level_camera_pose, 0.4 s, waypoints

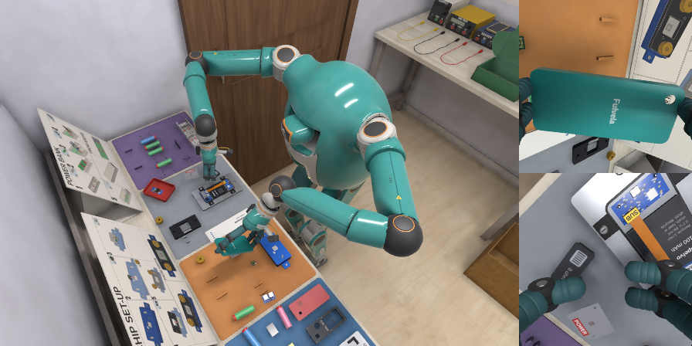R -179 962 786, -1 100 -1, -3 -1 -100, 29, tips 0 -24 130, 12 22 131, -12 22 131. L -68 878 442, -54 79 -29, -63 -61 -49, 120, tips 0 69 145, 12 -66 147, -12 -68 147. Base. Camera 1008, 0 78 63, 100 0 0
R455741447499600499497499400029t500500500i500500500m500500500 L483720361446579471437439451120t500500500i500500500m500500500 B500500500

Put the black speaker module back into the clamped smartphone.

R455741453498600498450497413029 L483720361446579471437439451104t500486503i500510502m500509502
